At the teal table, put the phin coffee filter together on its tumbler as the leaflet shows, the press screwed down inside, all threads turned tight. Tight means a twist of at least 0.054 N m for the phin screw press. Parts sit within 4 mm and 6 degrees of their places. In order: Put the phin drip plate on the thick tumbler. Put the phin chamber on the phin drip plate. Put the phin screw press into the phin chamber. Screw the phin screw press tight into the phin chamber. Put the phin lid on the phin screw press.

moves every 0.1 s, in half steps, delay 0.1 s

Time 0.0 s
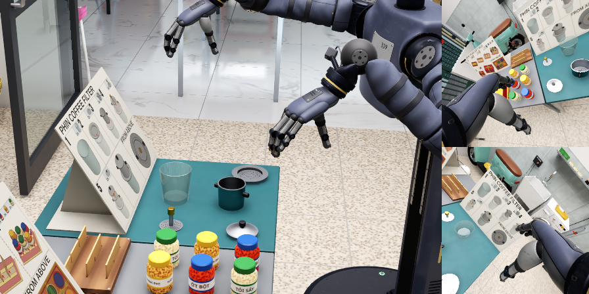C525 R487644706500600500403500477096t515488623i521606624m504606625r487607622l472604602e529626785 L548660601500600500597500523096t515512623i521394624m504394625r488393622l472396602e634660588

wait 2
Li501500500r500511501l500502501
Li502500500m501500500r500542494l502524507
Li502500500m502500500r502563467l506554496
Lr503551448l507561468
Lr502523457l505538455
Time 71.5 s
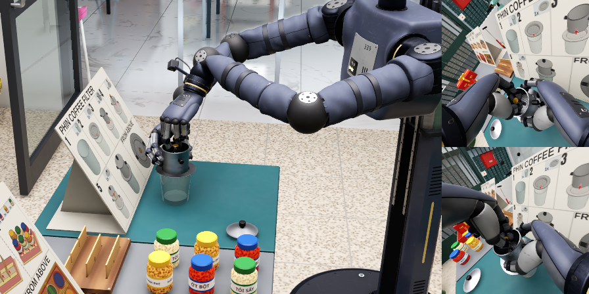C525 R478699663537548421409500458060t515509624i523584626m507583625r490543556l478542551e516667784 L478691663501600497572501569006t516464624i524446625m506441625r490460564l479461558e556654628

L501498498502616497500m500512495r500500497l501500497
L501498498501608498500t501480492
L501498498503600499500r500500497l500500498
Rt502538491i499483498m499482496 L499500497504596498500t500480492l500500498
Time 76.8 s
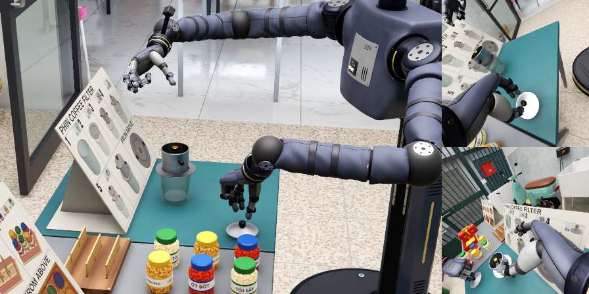C525 R463663697537548421409500458085t515497624i524596625m506596626r490540566l479539559e519654805 L521713623500600500553500415026t515473624i524433625m506433625r490460566l478461559e609664588

L500526500t500495500i500504500m500504500
L501522498t500496500i500504500m500504500
L503520499t500496500i500504500m500504500
L502512501t500496500i500504500m500504500
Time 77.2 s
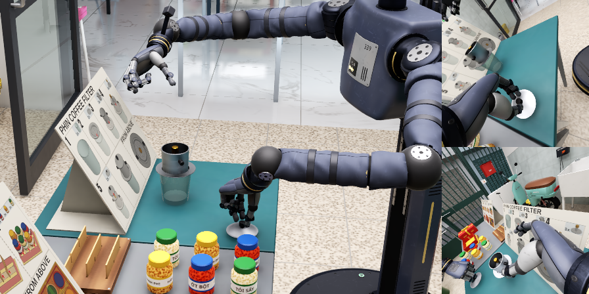C525 R463663697537548421409500458085t515497624i524596625m506596626r490540566l479539559e519654805 L521719623500600500553500415016t515468624i524438625m506437625r490460566l478461559e609666589

Lt499496500i500505500m500504500
Lt499501500i500505500m500499500
L500500500i500505500
Lt500495498i499501499m500502499
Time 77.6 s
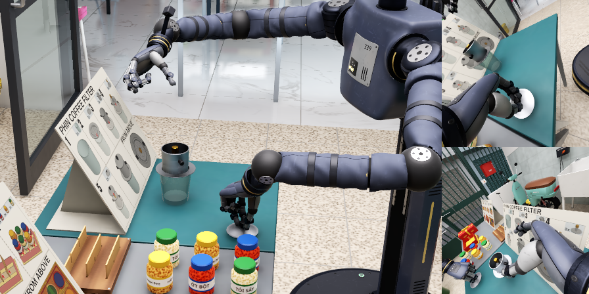C525 R463663697537548421409500458085t515497624i524596625m506596626r490540566l479539559e519654805 L521721623500600500553500415010t515466625i524442626m506440625r490460566l478461559e609667589

Lt501489497i499501499m500505499r500500498l500500499
Lt501491498i499501499r500500497l501500497
Lt501491498i499504499m500505498
L499496502m500506498r500500497l501499497
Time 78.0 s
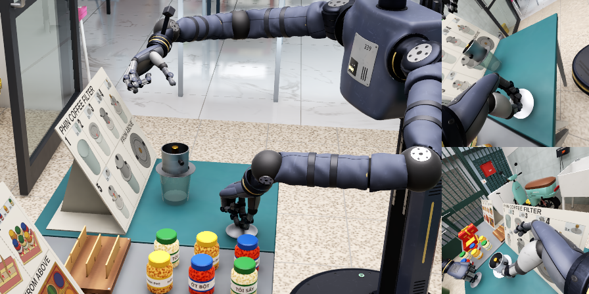C525 R463663697537548421409500458085t515497624i524596625m506596626r490540566l479539559e519654805 L521721623500600500553500415008t515464624i523443625m506440626r490460563l479461557e609667589

L499476502500496500500t500491497i499504498r500500497
L495452504500492500500l500500498
L482434515500486500500r500500497l500500498
L466424531500484500500
